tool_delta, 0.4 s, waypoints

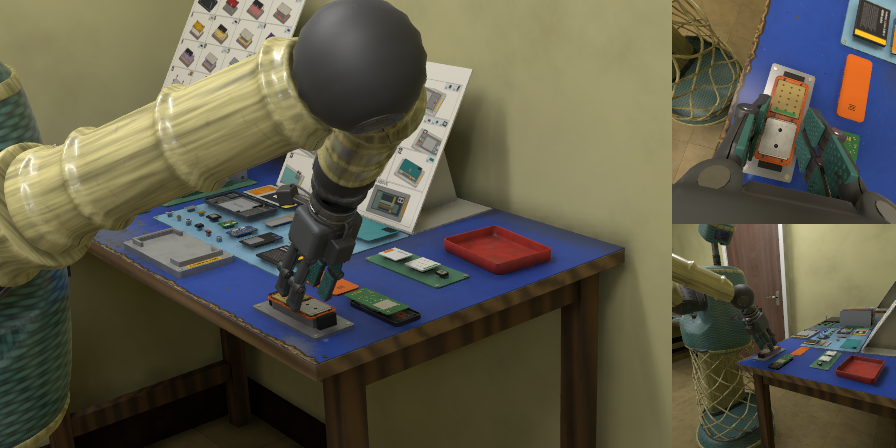R -78 590 1478, -30 87 40, 80 0 60, 41. Base. Camera 645, -2 32 95, 100 6 0

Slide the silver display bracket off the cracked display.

R497499504500500500500 B500500500
